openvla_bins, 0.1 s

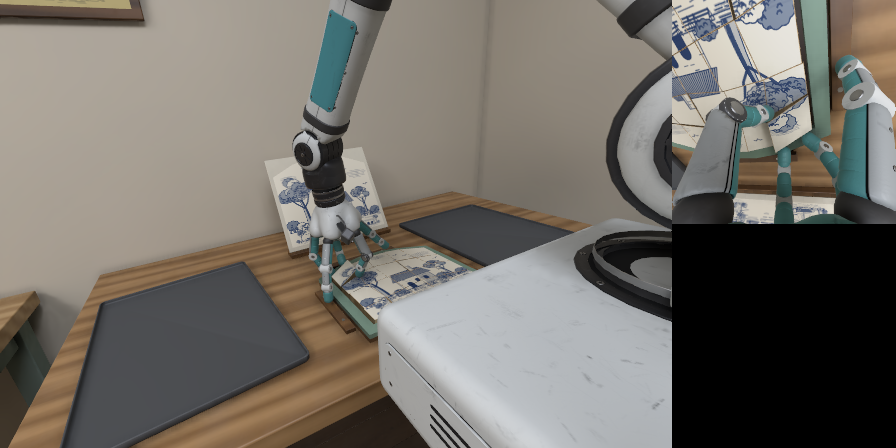R 21 90 649, 21 89 41, -75 -12 65, 49, tips 0 -33 146, 89 -29 145, 19 26 147, -19 26 146, -100 -33 140. Base. Camera 341, -9 -94 -34

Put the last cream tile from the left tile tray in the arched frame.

128 126 127 128 128 128 89 128 128 128 128 128 128 129 129 128 128 128 128 128 128 128 128 128 128
